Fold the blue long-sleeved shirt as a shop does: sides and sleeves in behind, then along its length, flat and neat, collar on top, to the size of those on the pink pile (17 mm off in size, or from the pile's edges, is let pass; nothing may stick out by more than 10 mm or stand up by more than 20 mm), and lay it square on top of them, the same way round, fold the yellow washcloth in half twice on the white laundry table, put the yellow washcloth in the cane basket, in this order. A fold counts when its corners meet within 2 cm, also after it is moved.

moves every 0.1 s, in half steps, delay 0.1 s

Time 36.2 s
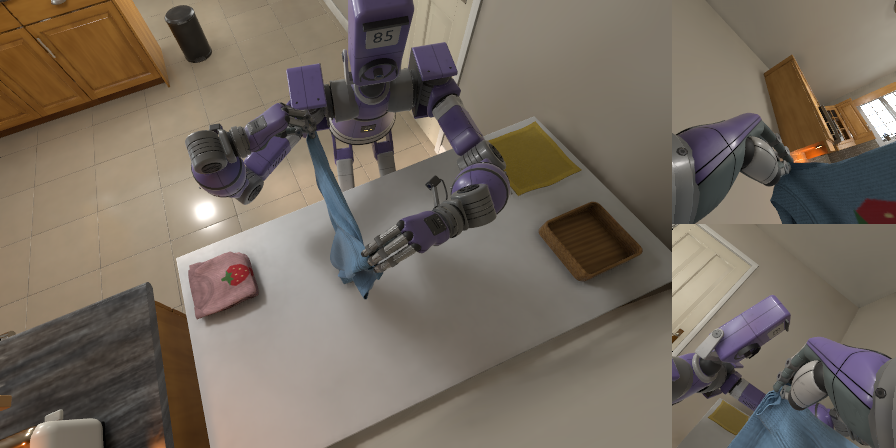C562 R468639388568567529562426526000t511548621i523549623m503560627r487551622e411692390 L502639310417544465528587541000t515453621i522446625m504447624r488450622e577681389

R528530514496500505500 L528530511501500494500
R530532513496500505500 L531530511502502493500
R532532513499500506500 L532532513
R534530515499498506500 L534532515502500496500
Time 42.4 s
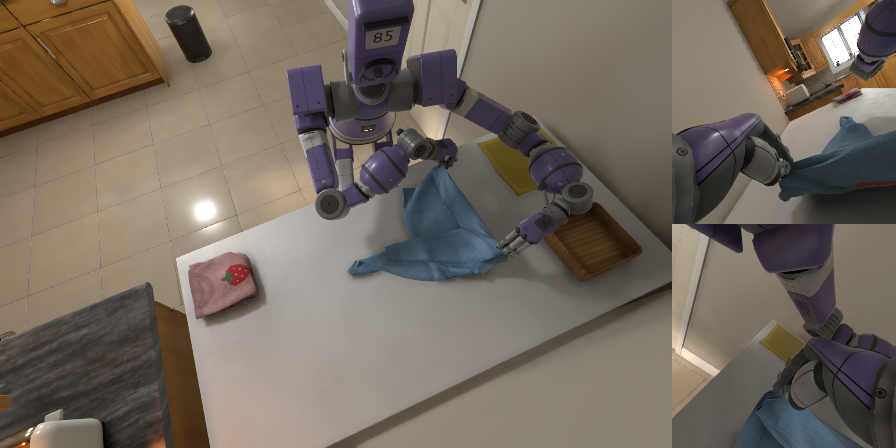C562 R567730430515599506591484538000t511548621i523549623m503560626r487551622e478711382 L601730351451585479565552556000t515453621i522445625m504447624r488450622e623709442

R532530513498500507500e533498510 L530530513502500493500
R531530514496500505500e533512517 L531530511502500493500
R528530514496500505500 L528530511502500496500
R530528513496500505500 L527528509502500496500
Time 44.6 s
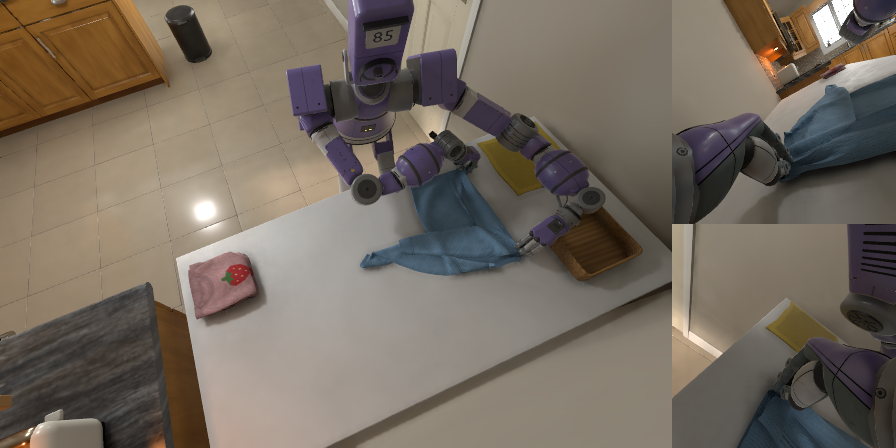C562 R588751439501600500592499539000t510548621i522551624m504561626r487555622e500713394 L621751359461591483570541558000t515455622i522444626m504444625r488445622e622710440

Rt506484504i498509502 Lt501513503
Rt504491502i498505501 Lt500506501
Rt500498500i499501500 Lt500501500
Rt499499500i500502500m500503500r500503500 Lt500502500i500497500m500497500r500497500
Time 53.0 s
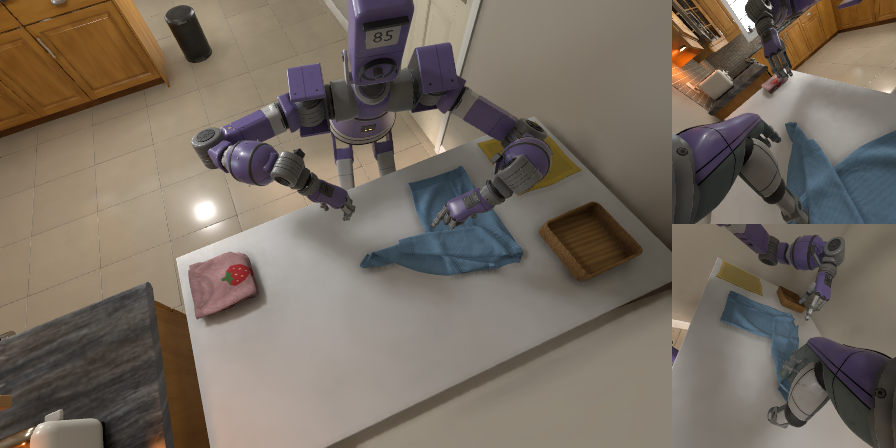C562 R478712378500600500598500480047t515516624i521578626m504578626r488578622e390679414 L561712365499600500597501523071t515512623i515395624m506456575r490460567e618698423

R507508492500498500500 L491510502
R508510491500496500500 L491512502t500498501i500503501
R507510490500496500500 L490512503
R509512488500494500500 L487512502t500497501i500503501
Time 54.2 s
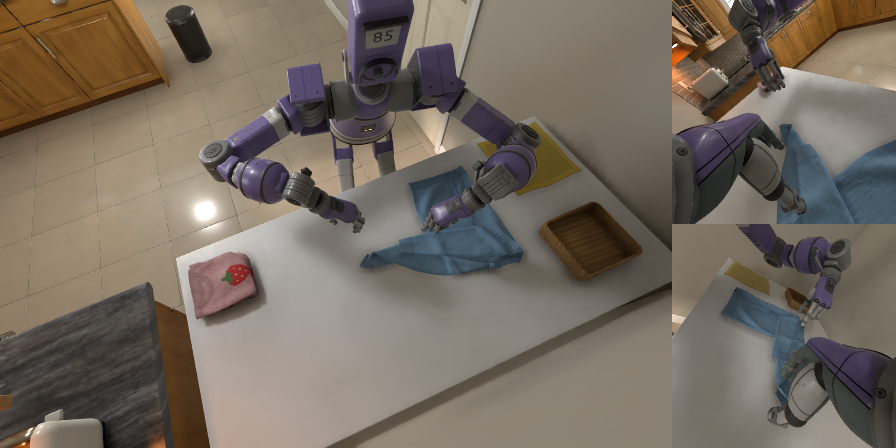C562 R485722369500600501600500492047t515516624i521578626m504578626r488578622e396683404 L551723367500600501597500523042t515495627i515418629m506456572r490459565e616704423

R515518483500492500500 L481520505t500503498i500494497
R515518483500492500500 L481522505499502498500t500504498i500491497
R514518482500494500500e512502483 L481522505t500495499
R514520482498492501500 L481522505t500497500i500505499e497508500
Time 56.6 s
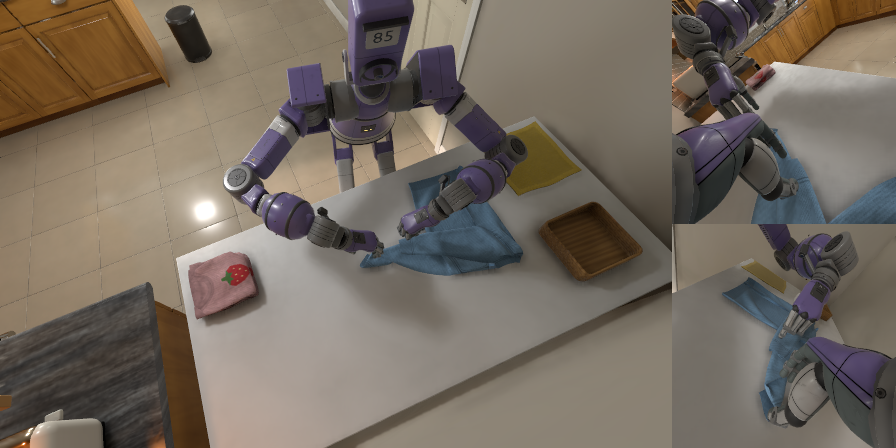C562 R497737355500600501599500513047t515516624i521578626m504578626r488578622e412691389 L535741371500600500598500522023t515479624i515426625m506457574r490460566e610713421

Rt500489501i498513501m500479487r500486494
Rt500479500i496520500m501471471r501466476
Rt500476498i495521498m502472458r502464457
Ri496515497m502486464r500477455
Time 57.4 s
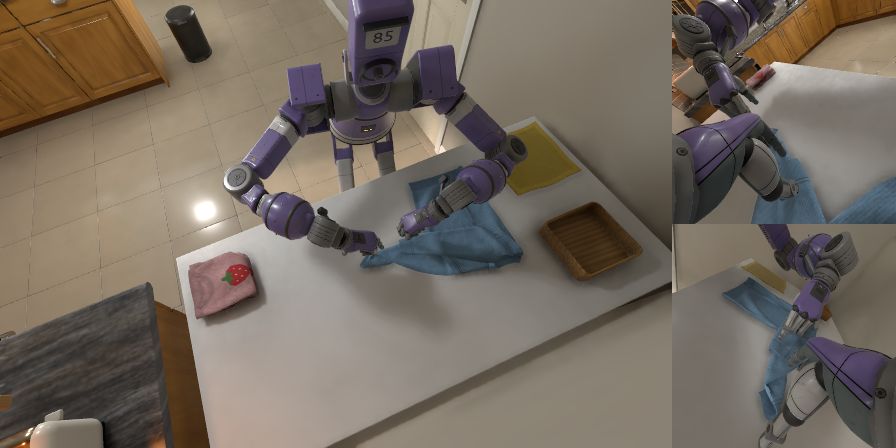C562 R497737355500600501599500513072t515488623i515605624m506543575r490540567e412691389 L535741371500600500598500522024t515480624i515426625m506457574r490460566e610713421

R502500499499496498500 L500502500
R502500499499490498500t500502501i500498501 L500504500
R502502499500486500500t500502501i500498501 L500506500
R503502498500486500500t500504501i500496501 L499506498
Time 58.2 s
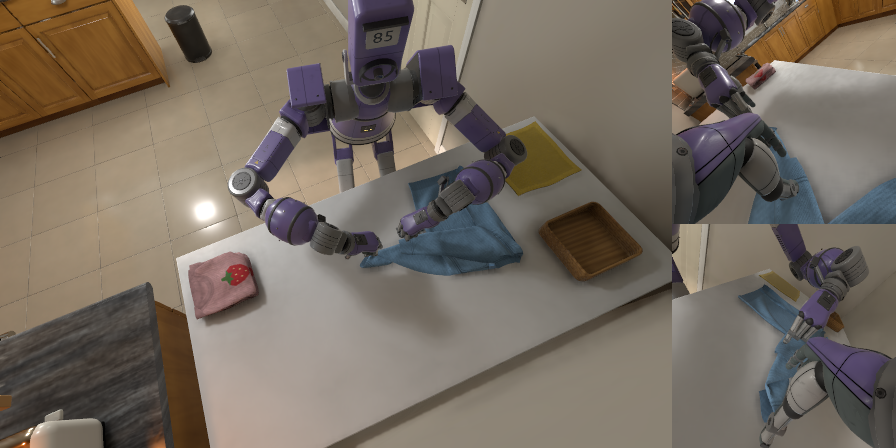C562 R497738354500600500595500532062t515494625i515599626m506544575r490540566e417692386 L535743371500600500597500523024t515480624i515426625m506457574r490460566e610714422

R503506498500480500500t500502500i500496500m500500499r500499500 L499508498500498500500
R503506498500478500500t500502499i500500499m500500501 L499508498
R502508496500478500500t500501498r500500501 L498508501
R502510496500478500500t500500499i500500499 L498510501
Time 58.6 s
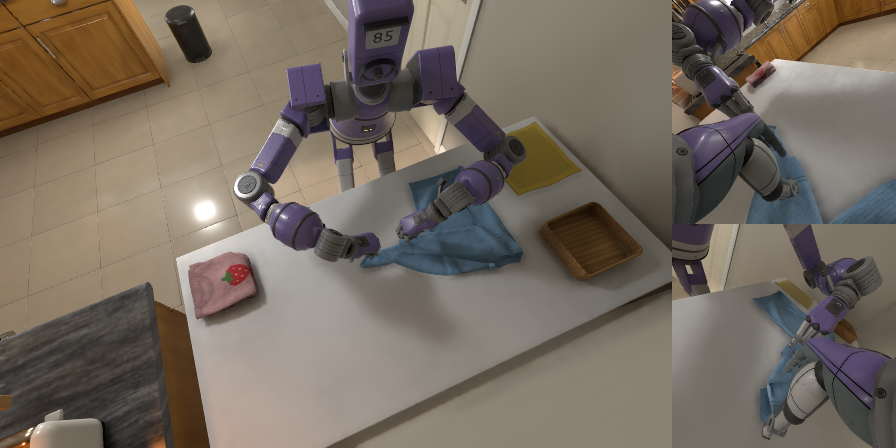C562 R498740353500600500587500549053t515501625i515594626m506544574r490540566e421694384 L535745370500600500597500524024t515480624i515426625m506457574r490460566e610715422

R500510497500478500500t500502499i500497499 L498510501498498501500
R502510499500478500500t500503500i500496500 L499508498
R502512499500476500500t500504500i500495500e522498489 L499508498500498500500
R502512499500476500500t500505500i500494500 L498508501
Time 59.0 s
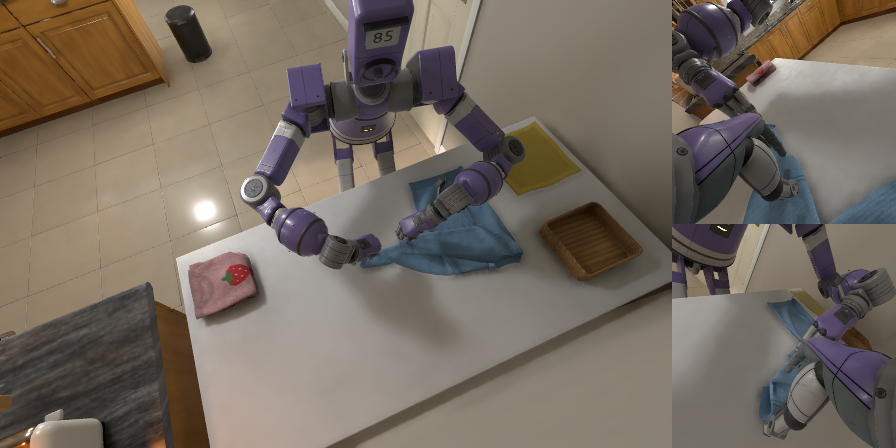C562 R498742353501600500579500562049t515503625i515590625m506544574r490540566e425694382 L535746370500600500597500525024t515480624i515426625m506457574r490460566e610716423

R502510499500478500500 L498508501
R502512499500478500500t500506500i500495500 L500510500
R500512500498478501500t500504500i500495500 L500510500500498500500
R500512500498478501500t500504500i500495500 L499508498
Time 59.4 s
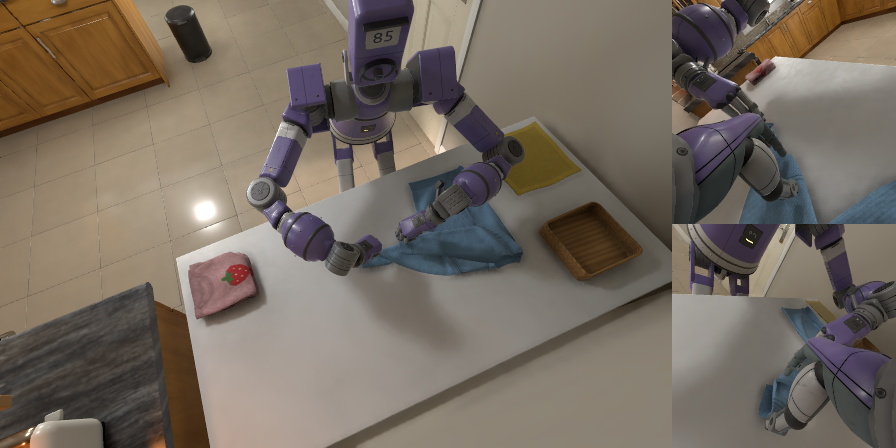C562 R498745352500600500565500576039t515509625i515582625m506544574r490540566e430695380 L534749370500600500597500526024t515480624i515426625m506457574r490460566e610717424

R500512500500480500500t500503500i500495500 L499506498
R500514500500480500500t500504500i500495500 L498506501
R500516500500480500500 L498508501500498500500
R500514500500482500500t500504500i500496500 L500506500
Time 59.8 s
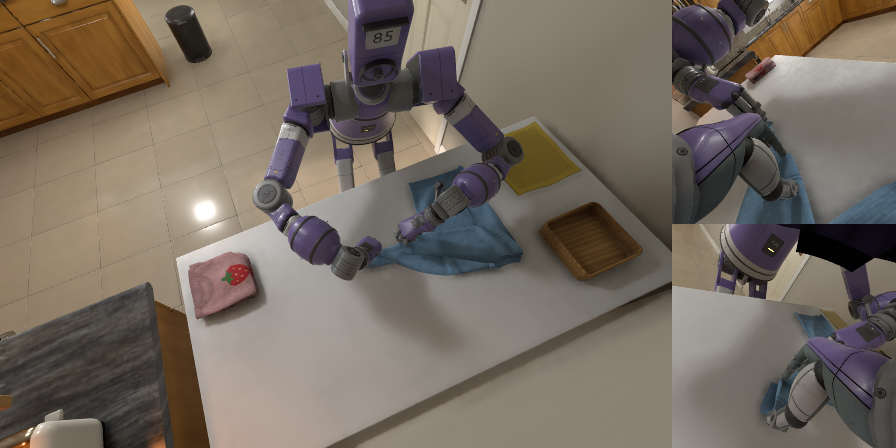C562 R498747352501600500554500584033t515513624i515577625m506544574r490540566e434696378 L534750370500600500596500527024t515480624i515426625m506457574r490460566e610717424

R500514500500484500500t500504500 L499506498
R500512500500486500500t500504500i500497500 L499506498
R500512500500488500500t500504500 L500506500
R500510500498490501500t500502500i500498500 L500504500
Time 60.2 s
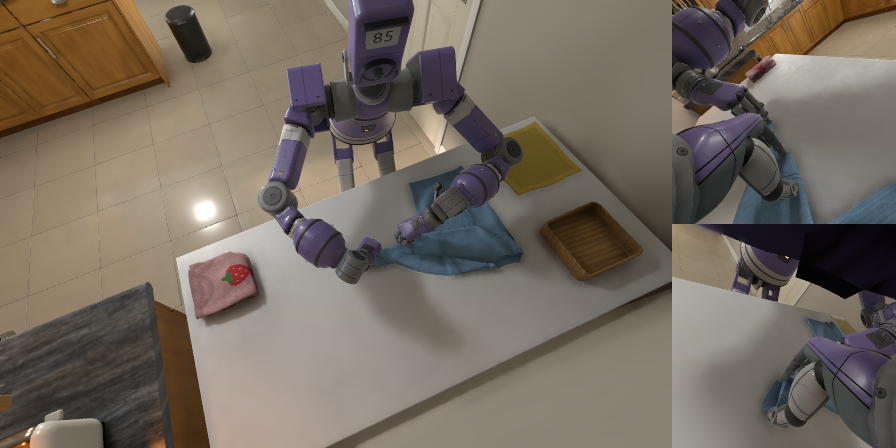C562 R498750352501600500545499589027t515517624i516574625m506544574r490540566e438698378 L534751370500600500596500527024t515480624i515426625m506457574r490460566e609718424

R500504500498494501500t501511498i501489498m500500498r500500499 L500502500500498500500
Rt500502500i499500500m500499500r500500501
Rt500507499i500494499m500500499r499500500
Rt499497501i499505501m500500501r500500501
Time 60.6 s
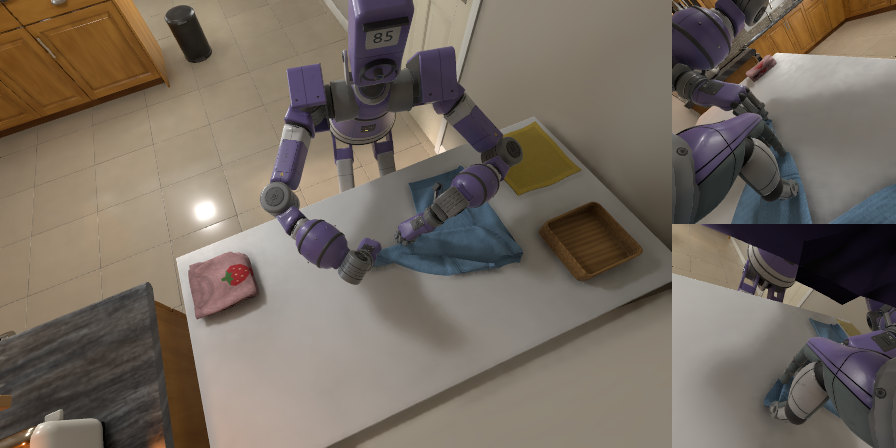C562 R498751352501600499542500591017t515524624i516569625m506543574r490540566e438698377 L534751370500600500596500528024t515480624i515426625m506457574r490460566e609718424

hold
hold
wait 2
R500502500500504500500
R500504500501506502500t500501500i500499500 L501502502i500501500
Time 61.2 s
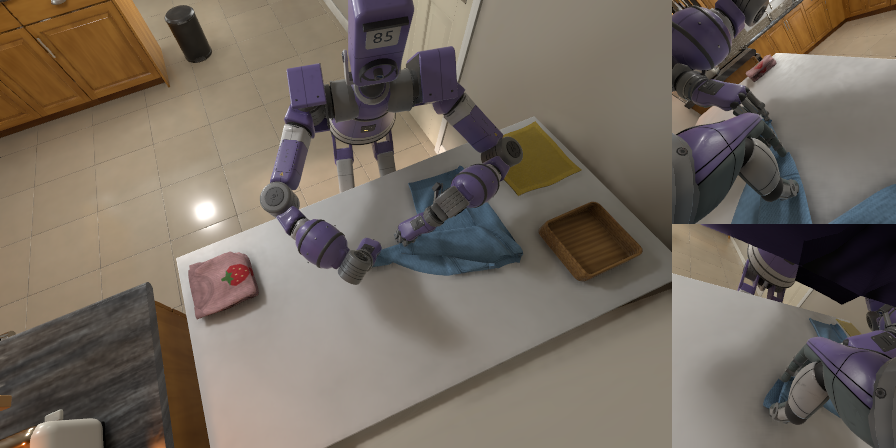C562 R498751352501600499543500590022t515521625i515572625m506544574r490540566e438698378 L534751370500600500596500528024t515480624i515426625m506457574r490460566e609718424

R498504501501508502500
R500504503500510500500t500502500 L503502500
R498504504500510500500i500499500e488498504 L503502500
R498504504502510499500e490498503 L501504502
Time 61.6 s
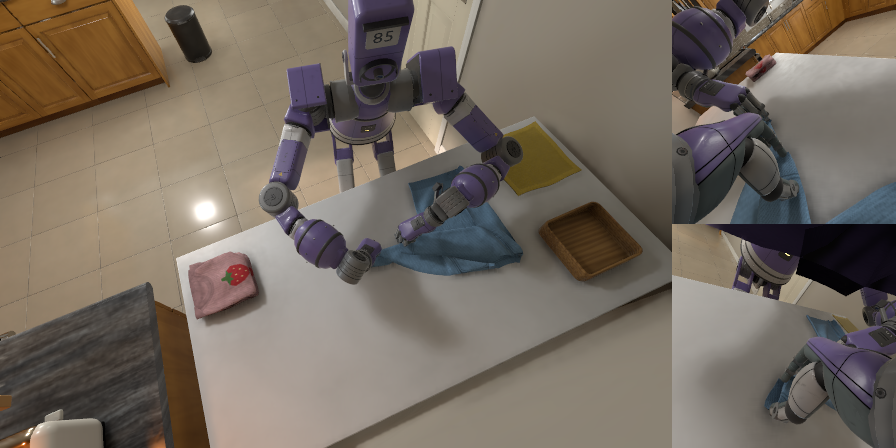C562 R498752353500600500549500587021t515522625i515572625m506544574r490540566e436698378 L534752370500600500596500528024t515480624i516426625m506457574r490460566e610718425

R498504501502510499500t501507499i501493499m500500499r500500499 L501504502
R498506501500508500500t501513497i501487497m500500497r500500497
Rt501515497i501486497
R500500500500502500500t500508498i500493498m500500497r500500497
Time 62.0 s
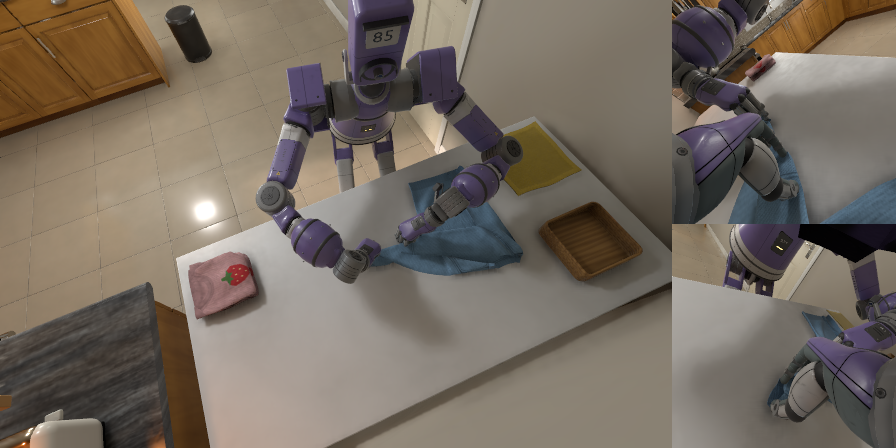C562 R498753353500600500554500584007t516531623i516563624m506544572r490540564e434698379 L534752371500600500596500528024t515480624i516426625m506457574r490460566e610718425

Rt500501500i500500501m500500497r500500497
Rt499497501m500500497r500500497
Rt499495502i499504502m500500497r500500497
R500502500r500501499 L500502500
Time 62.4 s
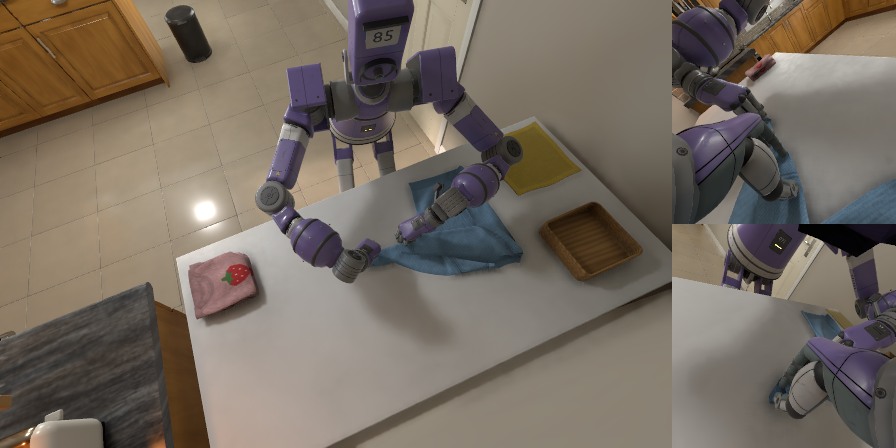C562 R498753353500600500555500584003t516534623i516560624m506544569r490540561e434698379 L534752371500600500596500528024t515480624i516426625m506457574r490460566e610718425

R500504500t500498501m500500501r500501501 L500504500
R500506500 L501506502
R500506500m500500503r500500502
R500504500r500499502 L500504500
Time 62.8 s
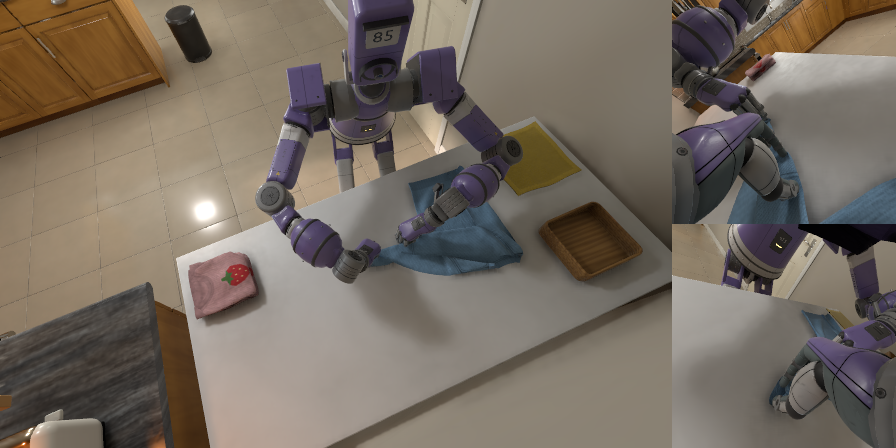C562 R498753353500600500555500584006t515532624i515562625m506543569r490541561e435699379 L535753371500600500596500528024t515480624i516426625m506457574r490460566e610718426

R500504500m500500502r500499502 L500506500i499500500
R500506500m500500502r500500502 L500506500
L502506499
R500504500t500499500
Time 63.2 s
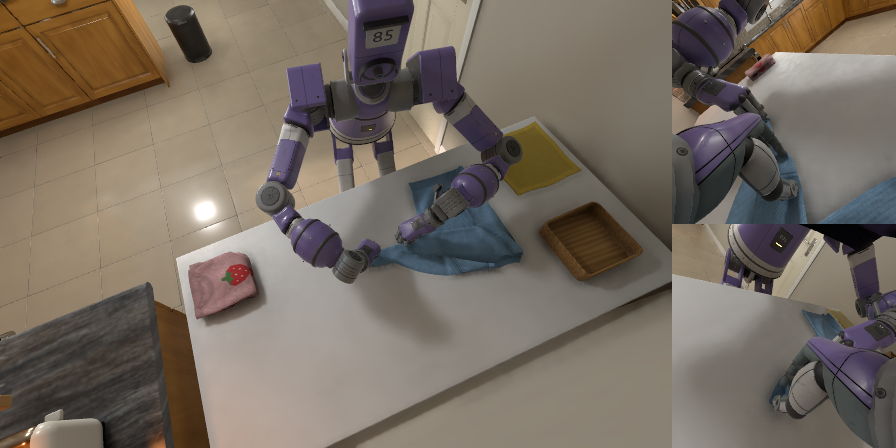C562 R498754353500600500555500584006t515532624i515562625m507543572r490541564e435699379 L535754371500600500596500528024t515480624i515427625m506457574r490460566e610718426

Ri500501500m500500501r500500501 Lt500498500i500502500
Rt500498500i500502500 Lt501491499i501508499m500500499r500499499
Rt500495501i500504501m500500502r500499502 Lt501483496i502517496m500500497r500500497
Rt500494501i499505501 L500504500t502478494i503522494
Rt500494501i499505501 Lt501487497i502513497m500500497r500500497
Rt500494501i499505500 L500502500t500497500i500501500m500500497r500500497
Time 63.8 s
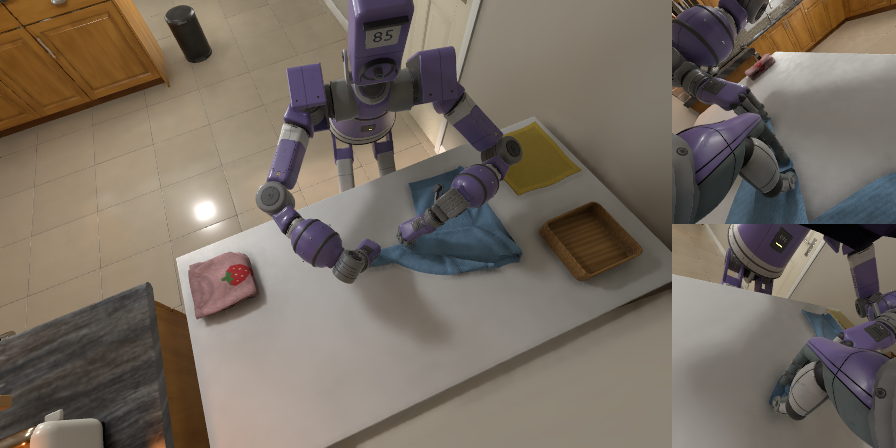C562 R498754353500600500555500584010t515529624i515565625m507543574r490540566e435699379 L535754371500600500596500528000t516463621i517445621m506457571r490460563e610719426

Rt500495500i500505500 L500504500t499504502i498495502m500500497
Rt500496500i500505500 L500504500t499504502i498495502m500500497r500500497
R500504500t500497500 L500506500t499505502i499495502m500500497
Rt500500501i499504501 Lt499505502i499496502m500499498r500499499
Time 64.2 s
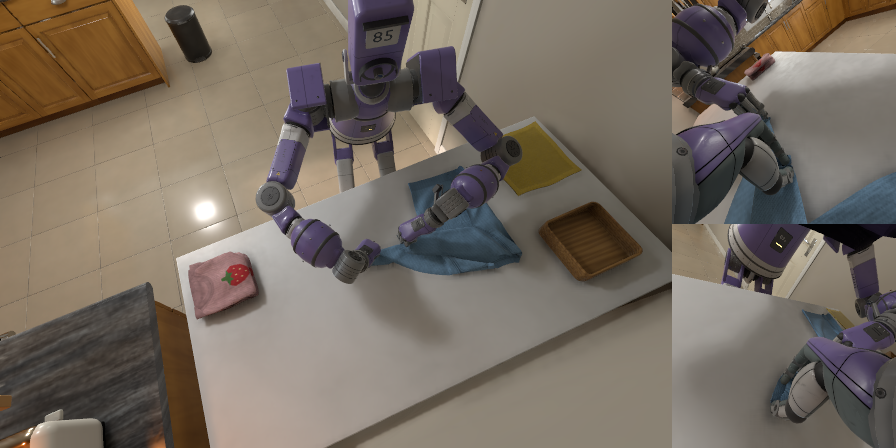C562 R498754353500600500555500584018t515523624i515568625m507543574r490540566e435699379 L534754371500600500596500528000t516463622i516442623m506456567r490460560e610719426

Rt500506499i500498500 Lt499505502i499496502m500500501
R500506500t501514497i501489498m500500497r500501498 L503504500t499505502i499496502m500500502r500499502
Rt502522493i503480494r500500497
Rt502522493i503478493m500500497 L500506500t500505501i500495501m500500502r500500503
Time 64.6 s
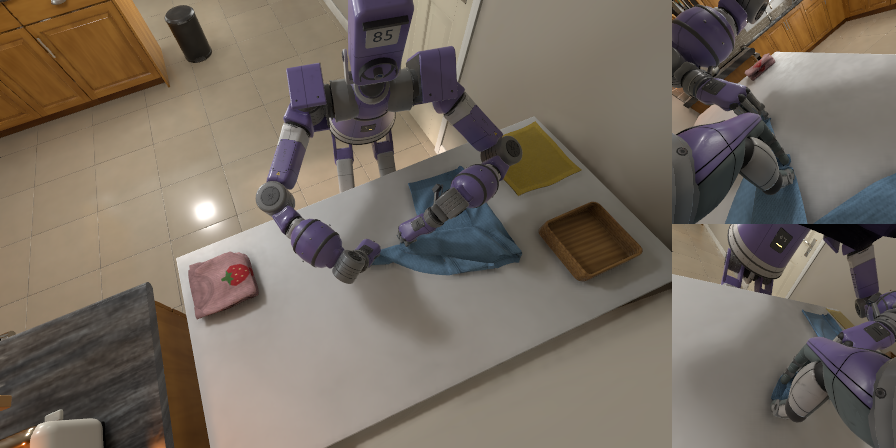C562 R498754353500600500555499584000t516536622i516559623m507543572r490540564e435699379 L535754371500600500596500528003t515466623i516440624m506456568r490459561e610719426

R500502497t501513496i502488496m500500497r500500497 L500506500t500508501i499493501m500500505r500501504
Rt500505499i500496499m500500497r500500497 Lt500509501i499491501m500500505r500501504
R500504500t500502500i500499500m500500497 Lt500509501i499492501m500500505r500501503
Rt500500501i500500501m500500497r500500497 L502504499t500508501i499492501m500500502r500500502
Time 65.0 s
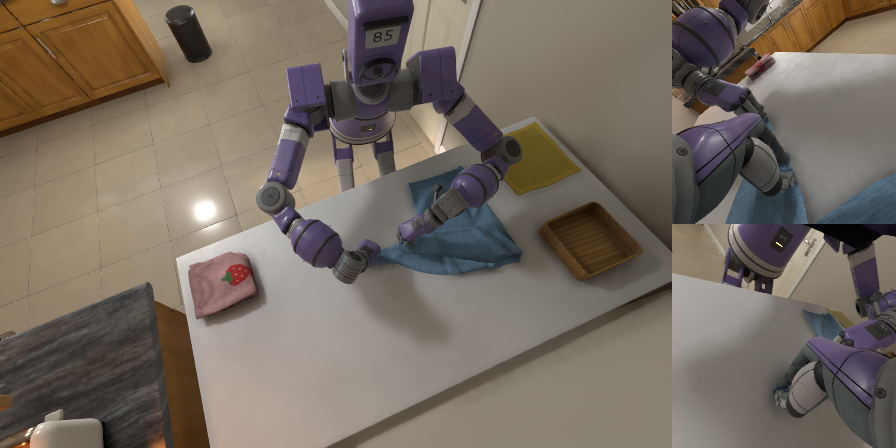C562 R498754353500600500555500584000t516539621i516556622m507543569r490540561e435699379 L534754371500600500596500528010t515471624i515435625m506457572r490460565e610719426

Rt500499501i500502501m500500497 Lt500507501m500500501
Rt499498501i499503502m500501498r500501498 Lt500506501i500494501
Ri499504502 Lt500501500i500497500
R499506498t499496501i499505502m500500502r500501502 Lt500494499i500504499r500500499
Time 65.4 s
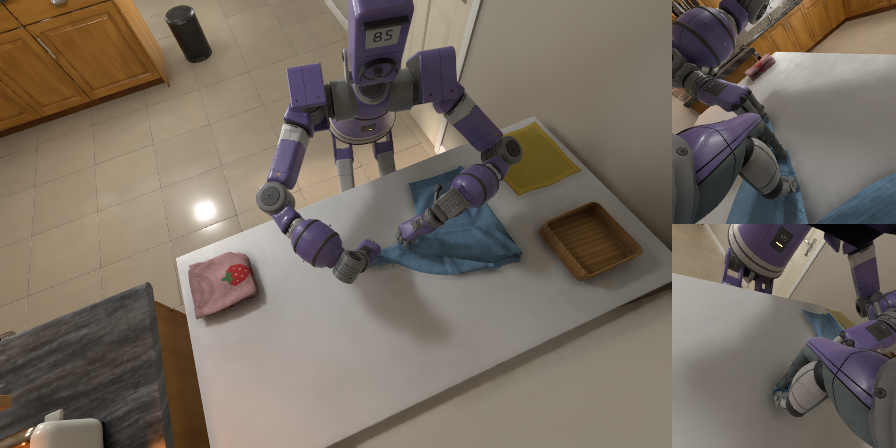C562 R498754353500600500555500584000t515537623i516556623m507544565r490541558e435699379 L535754371500600500596500528017t515476624i515431625m506457574r490460566e610718426

Rt500494502i499508502m499499505r500500505 Lt501487497i501512497m500500497r500500497
R500506500t500492502i499509502m499500504r500499506 Lt502479495i503519495
Rt500492501i499509502m500500502r500499505 L500504500t502478493i503521493m500500497r500500497
R500506500t500492501i499509502m500500502 Lt501489497i501510497m500500497r500500497
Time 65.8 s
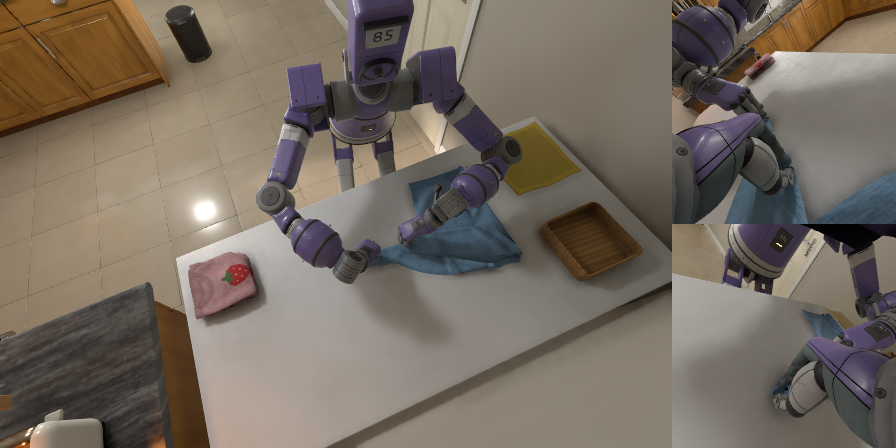C562 R498754353500600500555500584005t515532624i516560624m506544570r490540564e435699379 L535754371500600500596500528000t517460621i517445622m506457571r490460563e610719426

Rt499493501i498508502m500500502r500500502 L500502500t500497500i500503500m500500497
R500504500i498509502m500500502 L500504500t500500501i500500501m500500497r500500497
Rm500500502 Lt500501501i500499501m500500497r500499497
R500506500t500501500i499507501m500500502 Lt499502501i499498501m500500497
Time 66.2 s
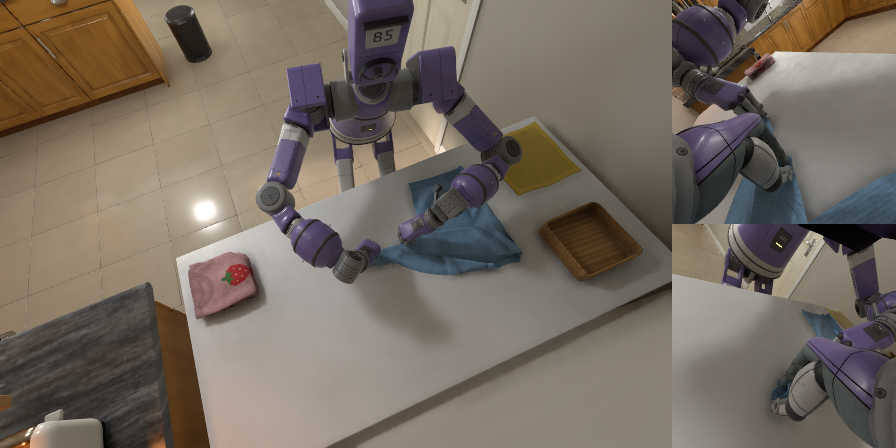C562 R498754353500600500555499584014t515526625i515565626m506544572r490540566e435699379 L535754371500600500596500528000t516460622i517445623m507456567r490459559e610719426

Rt500504500i499504501m500500502 Lt499503501i499498501
Lt499505501i499496501m500500501r500500501
R500506500t500503499i500501500 Lt499508502i499493502m500499504r500501505
Rt501507498i501493498m500500499r500500499 Lt499511502i499491502m500500504r500501506
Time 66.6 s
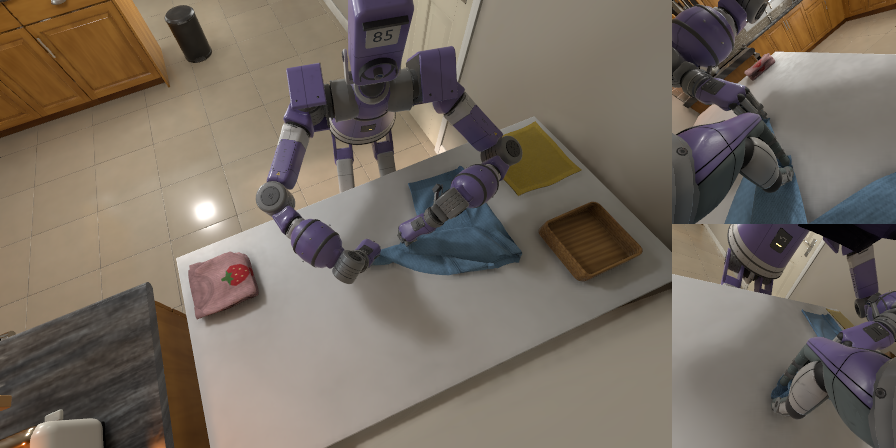C562 R498754353501600500555499584010t515529625i515565626m507543574r490540566e435699379 L535754371500600500596500528000t516463622i516443624m507456567r490459560e610719426

R500504500t501509498i502490498m500500497r500500497 Li499491502r500500506
Rt501508498i502490498 Lt500510502i499491502m500500502
R499504498t500508498i501492498m500500497r500500497 Lt500508501i499492501m500500502r500500502
R500504500t500503499i500497499m500500497r500500497 L500506500t500508501i499493501
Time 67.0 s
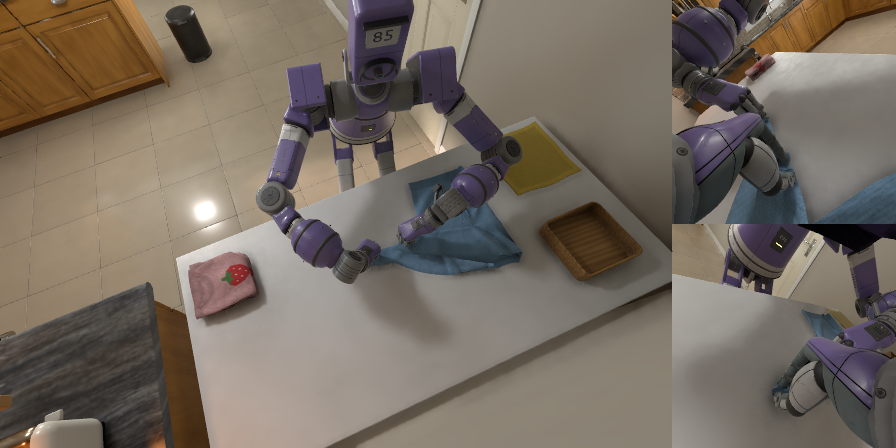C562 R498754353500600500555500584000t516537623i517556624m507543571r490540563e435699379 L534754371500600499596500528010t515471624i515436625m507456571r490459566e610719426

R500504500t499500500i499500500m500500497r500500497 L501506502t500506501i499494501m499500502
Rt500499501i500502501m500500497r500500497 Lm499500502
Rt500498501r500501498 L502504499t501496500i500502500
Ri499503501m499500500r500501500 Lt501489498i501509498m500500499r500500497
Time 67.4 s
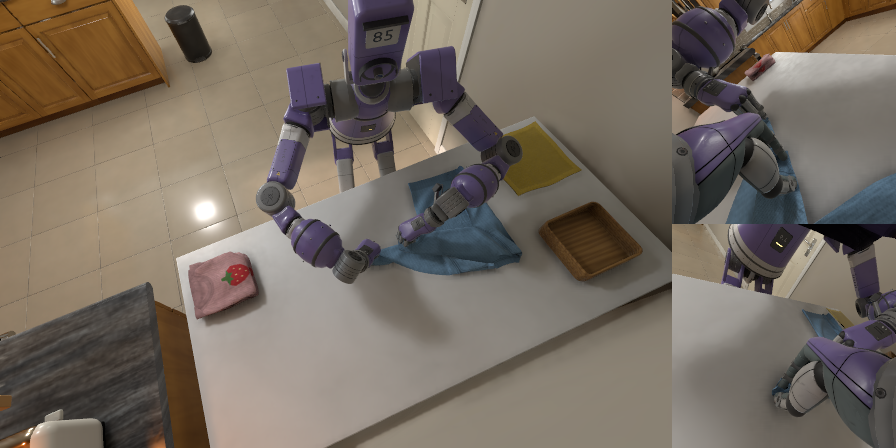C562 R498754353500600500555500584000t515536623i517556624m507544567r490541559e435699379 L535754371500600500596500528013t515473624i515433625m506456573r490460566e610719426

R500506500m500500501r500501501 Lt502482495i503516495m500500497
Rt500498500i499503501m500500502r500500503 L500506500t503474491i504525491r500500497
R500504500t500496501i499505502m500500505r500499504 Li503519492m500500497r500500497
Ri499506502m500500505r500499505 Lt501487495i502512495m500500497r500500497
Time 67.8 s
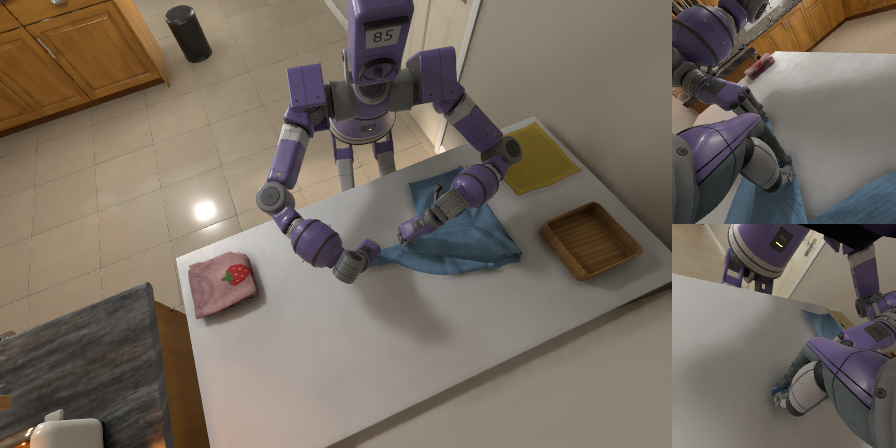C562 R498754353500600500555500584001t515534624i516557624m506543571r490541563e435699379 L535754371500600500596500528000t516460621i517445622m506456569r490460562e610719426

Rt500496501m500500505 L500502500t500490497i501508497m500500497r500500497
Ri499507501 L500504500t500495499i500504499m500500497r500499497
Rt500497500i499507501 Lt500498500i500502500m500500497
Ri499507501 Lt500500501i500500501m500500497r500499497
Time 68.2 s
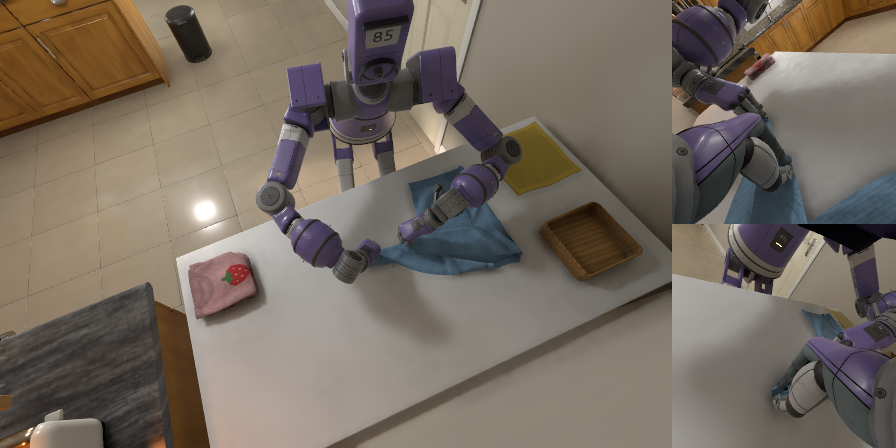C562 R498754353500600500555500584005t515532624i516560625m507544574r490540566e435699379 L535754371500600500596500528000t516460622i517445623m506456566r490459559e610719426

Rt499500500i499505501 Lt500501501i500499501
R500504500t501508498i501495499m500500499 Lt499503501i499498501m500500501r500500501
Rt502519494i503485495m500500497r500500497 Lt499506501i499495501m500502504r500501505
Rt503528489i505475489 Lt499508502i499494502m500500508r500502507
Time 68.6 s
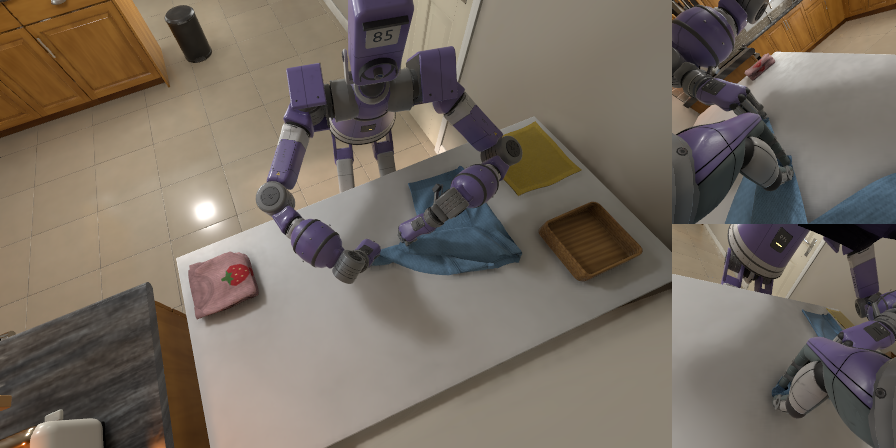C562 R498754353500600500555500584000t516538623i517556624m507544573r490540565e435699379 L534754371500600500596500528000t516461623i516444624m506457566r490459559e610719426

Rt503527487i505475487m500500497r500500497 Lt499505502m500500508r500501507
R499504498t503528486i505474486m500500497r500500497 Lt500498500i500501500m500499505r500500504
Rt503527487i505475487m500500497 L502506499t501490497i501508497m500499499r500499499
R502504499t503525488i505477488m500500497r500500497 L502504499t501489496i501510496m500500497r500500497
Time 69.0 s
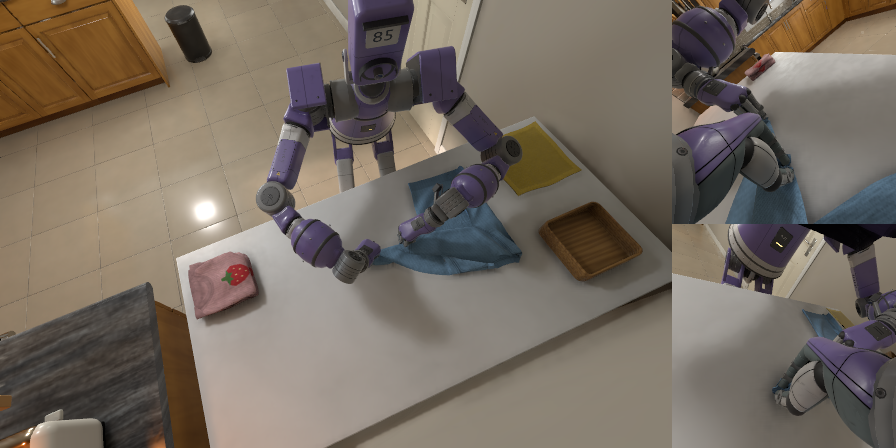C562 R498754353500600500555500584000t516539622i516555623m507544569r490540561e435699379 L535754371500600500596500528000t515461623i516444624m506457573r490460565e610719426

Rt503526488i505475488m500500497r500500497 L500504500t501490497i501509497m500500497r500500497
Rm500500497 Lt502482493i503516493m500500497r500500497
R500506500m500500497r500501498 L500504500t503476489i504523489m500500497r500500497
Rt503525489i505477489m500500497r500501498 Li504522489m500500497
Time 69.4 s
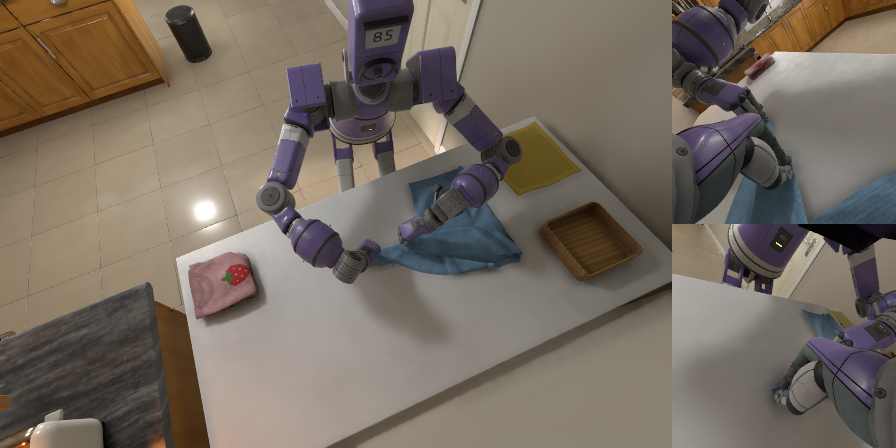C562 R498754353500600500555500584000t516539623i516555624m507544566r490541558e435699379 L535754371500600500596500528000t516459623i517445624m506456569r490460561e610719426

R499504498t503527488i505476488m500500497 Lt504474487i505525487m500500497r500499497
Rt503528486i505474486m500501498r499501499 Lt504470484i505528484m500500497
Rt504531484i506471484 L500506500i505529484m500500497r500499497
Rt504532483i506470483r500502499 Lt504469483i506530483m500500497r500499498
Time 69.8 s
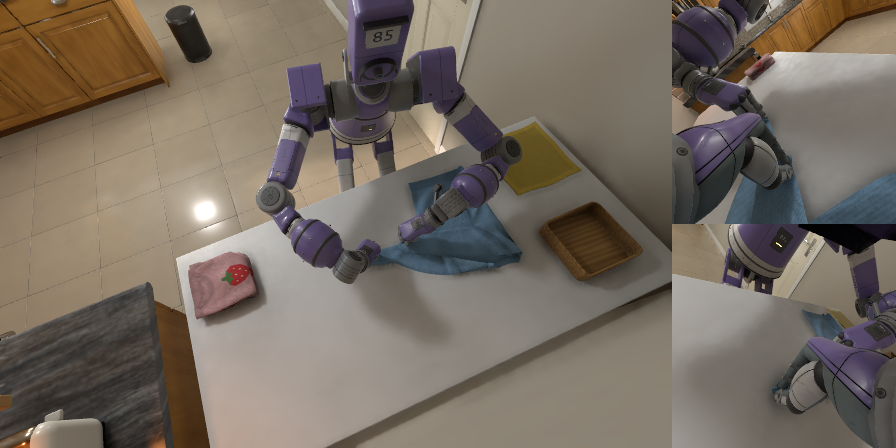C562 R498754353500600500555500584000t516539623i517555624m507545563r490542556e435699379 L535754371500600500596500528000t516459623i517445624m506456565r490459558e610719426

Rt504533482i506469482 Lm500499498
L502504499t504468483r500499499
Lm500499499r500499499
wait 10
L500496500500496500500
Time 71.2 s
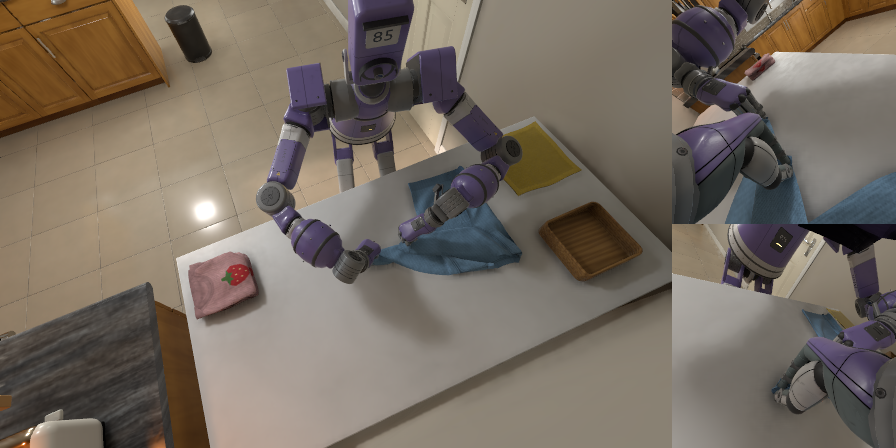C562 R498754353500600500555500584000t516540623i517555624m507545563r490544556e435699379 L535754371500600500596500528000t516459623i517445624m507455563r490457556e610719426

L501486502500492500500
L504476502500488500500
L504472502500486500500
L504472505500486500500
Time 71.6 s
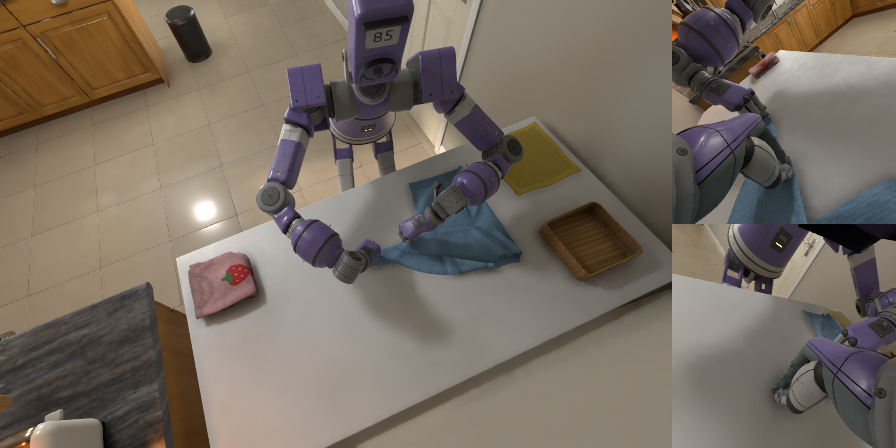C562 R498754353500600500555499584000t516540623i517555624m507545563r490544556e435699379 L535750371500600500593500536000t515459623i517445624m507455563r490457556e611717426

L505470506500484500500
L509468508500484500500
L510468510501484502500
L510468513501482502500
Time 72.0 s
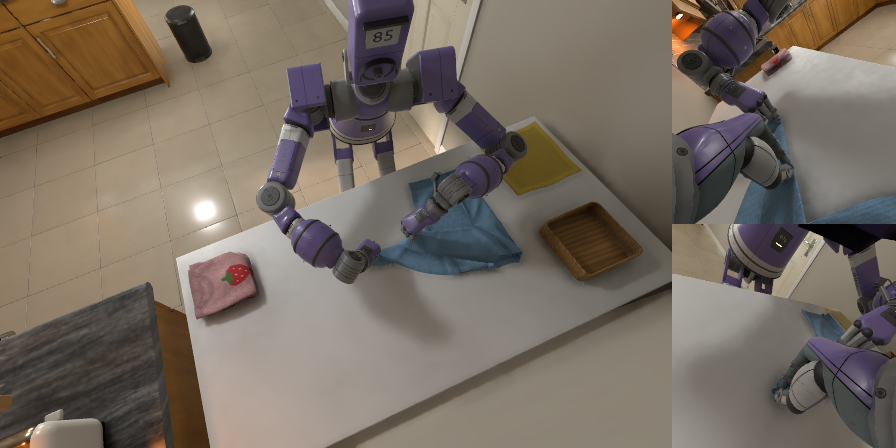C562 R498754353500600500555499584000t516540623i517555624m507545563r490544556e435699379 L537743373500600500589500547000t515459623i517445624m507455563r490457556e614715428

L512468516500482500500
L515468519502482499500
L519468521502482499500
L520470523500482500500
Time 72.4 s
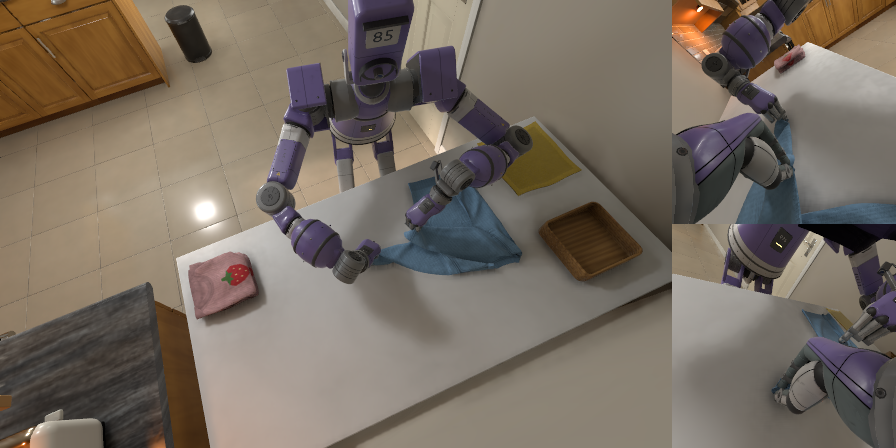C562 R498754353500600500555499584000t516540623i517555624m507545563r490544556e435699379 L540736377500600500582500557000t515459623i517445624m507455563r490457556e617711431

L521476524500482500500
L521480524498482501500
L521480524498484504500
L521480524498484504500
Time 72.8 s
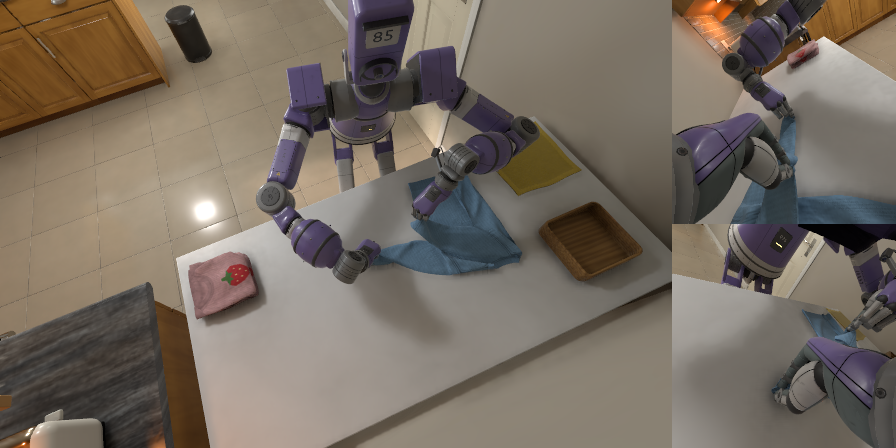C562 R498754353500600500555499584000t516540623i517555624m507545563r490544556e435699379 L544731382499600499573502568000t515459623i517445624m507455563r490457556e623707438

L520484523497486502500
L516488518498490501500
L509496508
L503500500501498502500
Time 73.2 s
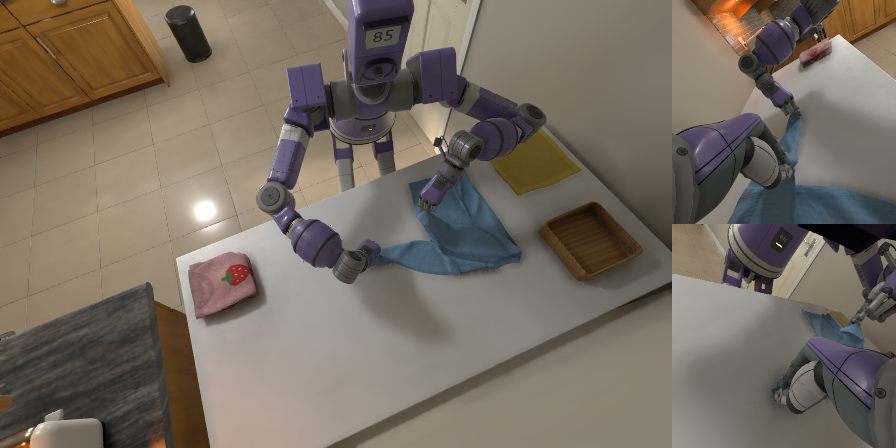C562 R498754353500600500555499584000t516540623i517555624m507545563r490544556e435699379 L548728387497600497567504574000t515459623i517445624m507455563r490457556e626703444

hold
L499500498500500500500
hold
hold
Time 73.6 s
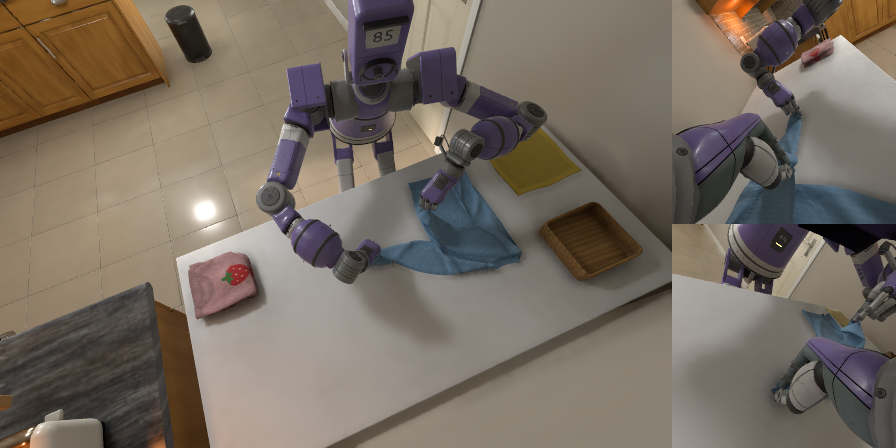C562 R498754353500600500555499584000t516540623i517555624m507545563r490544556e435699379 L548728387497600497567504574000t515459623i517445624m507455563r490457556e626703444

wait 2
R496496501
R492484503500498500500
R491476504
R490472507498498501500
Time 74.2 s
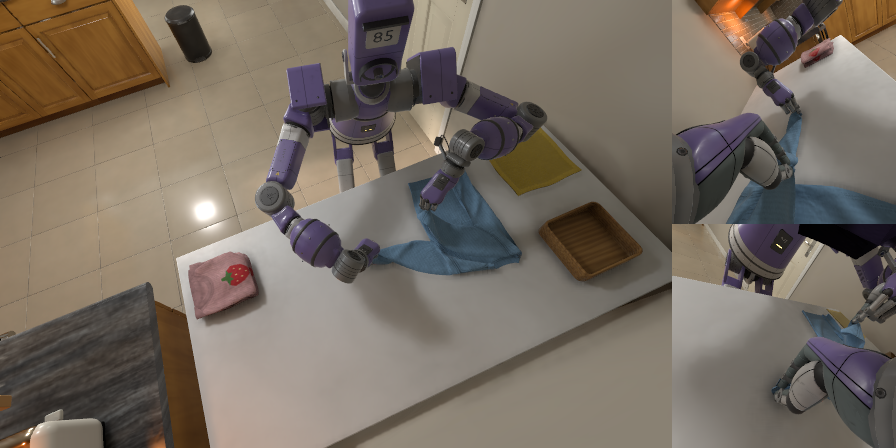C562 R497752354501600500554499584000t516540623i517555624m507545563r490544556e433698379 L548728387497600497567504574000t515459623i517445624m507455563r490457556e626703444

R487472510500496503500
R487474512
R485482514500496500500
R485488517
